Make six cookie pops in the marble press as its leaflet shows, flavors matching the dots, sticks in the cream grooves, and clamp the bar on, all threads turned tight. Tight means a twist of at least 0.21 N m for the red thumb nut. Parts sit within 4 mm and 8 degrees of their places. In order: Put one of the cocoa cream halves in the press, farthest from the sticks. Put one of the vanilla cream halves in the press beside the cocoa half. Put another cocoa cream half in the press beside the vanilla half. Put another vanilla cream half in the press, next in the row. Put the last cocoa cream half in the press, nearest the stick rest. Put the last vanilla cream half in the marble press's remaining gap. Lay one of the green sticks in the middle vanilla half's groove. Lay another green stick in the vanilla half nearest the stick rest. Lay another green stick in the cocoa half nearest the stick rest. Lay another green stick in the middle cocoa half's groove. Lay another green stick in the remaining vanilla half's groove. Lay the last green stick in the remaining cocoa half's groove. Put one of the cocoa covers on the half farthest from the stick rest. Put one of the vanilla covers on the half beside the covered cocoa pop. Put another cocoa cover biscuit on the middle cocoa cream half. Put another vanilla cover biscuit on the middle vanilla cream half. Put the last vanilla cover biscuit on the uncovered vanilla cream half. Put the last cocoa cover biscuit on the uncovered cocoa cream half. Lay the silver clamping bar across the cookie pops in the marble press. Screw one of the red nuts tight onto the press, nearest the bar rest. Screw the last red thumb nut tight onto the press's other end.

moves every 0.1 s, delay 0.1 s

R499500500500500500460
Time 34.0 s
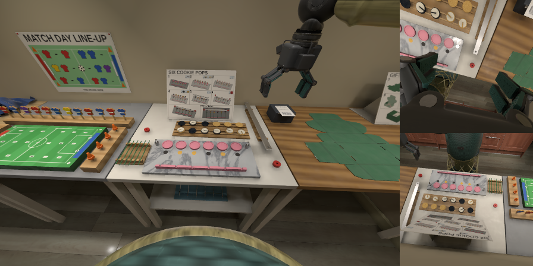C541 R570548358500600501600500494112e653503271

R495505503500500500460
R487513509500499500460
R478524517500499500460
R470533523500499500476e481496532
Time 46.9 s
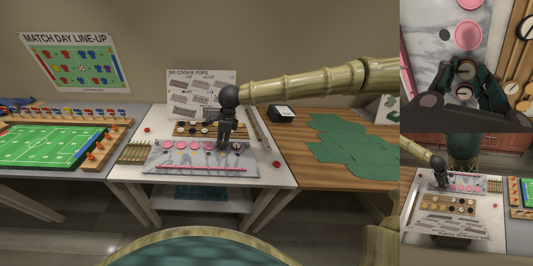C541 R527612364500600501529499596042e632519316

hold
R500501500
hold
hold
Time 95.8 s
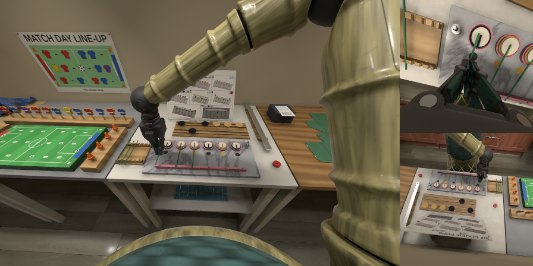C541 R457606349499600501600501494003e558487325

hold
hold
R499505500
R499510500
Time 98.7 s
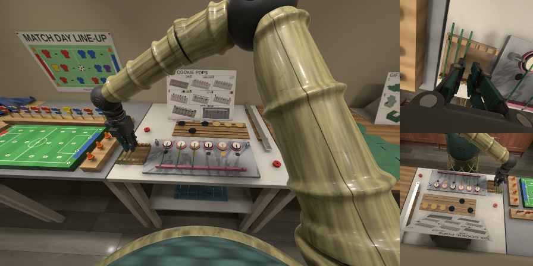C541 R419607356500600500600500494015e525498330

Re502499500
hold
R500501500500500500494
R500506500500501500500
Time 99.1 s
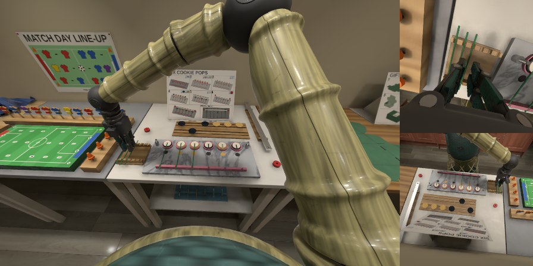C541 R418607356500600501600500494015e524498330

R501512500
R501513500
R500512500
R500509499
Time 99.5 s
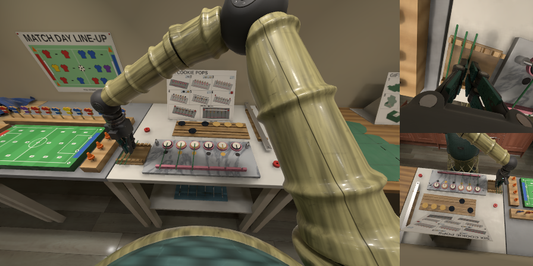C541 R418611356500600501600500493008e523499331

R500507499
R500504500
R500502500e502503503
hold
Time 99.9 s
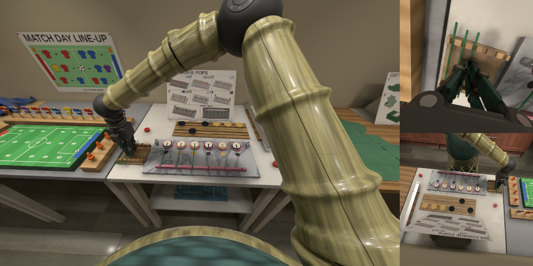C541 R418615356500600501600500493008e522500331

hold
hold
R500500500500500500492
hold
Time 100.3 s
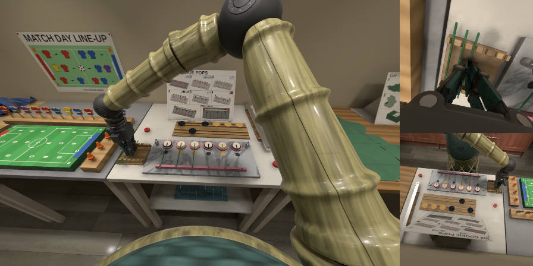C541 R418615356500600501600500493008e522501332

hold
hold
R500499500
R500495500
R501489499
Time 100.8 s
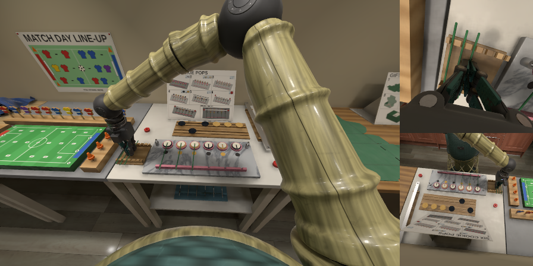C541 R418615356500600501600500493003e522501332

R506480499
R515474498
R534479496e536484496
R552488495e549484497
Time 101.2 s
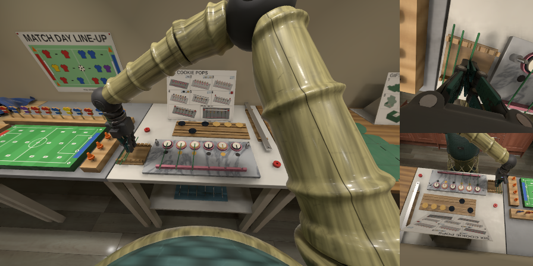C541 R421607356499600501600501493003e527496330

R561495494e554484495
R562498493e554486494
R561499493e554489492
R562500494e554491490
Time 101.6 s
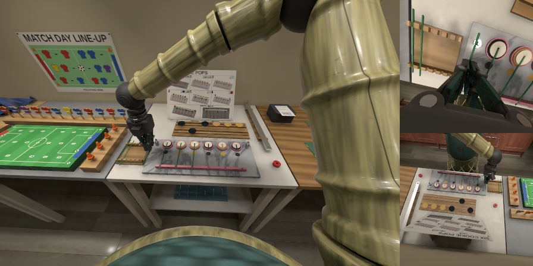C541 R446604353499600502600501493003e550489327

R562500494e554492488
R563500493e555494486
R562500494e556496484
R562501494e555499482
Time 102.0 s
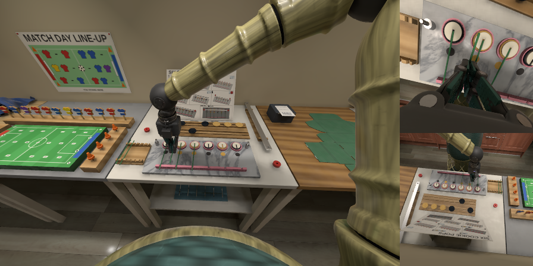C541 R477603349499600502600501493003e581485319

R560503494e553501481
R556504494e550503481
R545506495
R532508497499499499500
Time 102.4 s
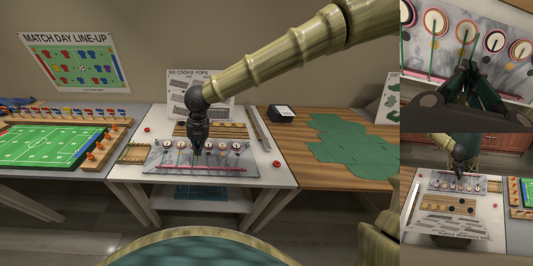C541 R499605347499600502600501493003e598486312

R516505499
hold
hold
R499500500
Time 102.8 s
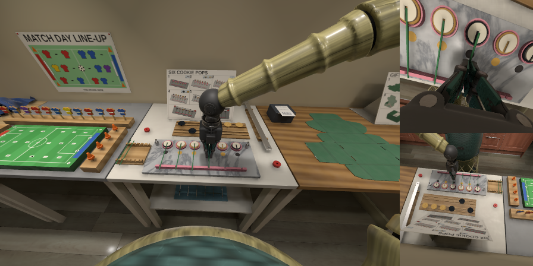C541 R508607346500600501600501494003e605487309

R500501500
R500506501
R500510501
R500511501501500500500e498504506
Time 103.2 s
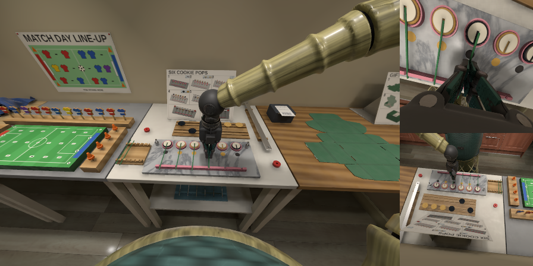C541 R508609346500600501600500494003e604487311

R500510501
R500508501
R500506500
R500503500
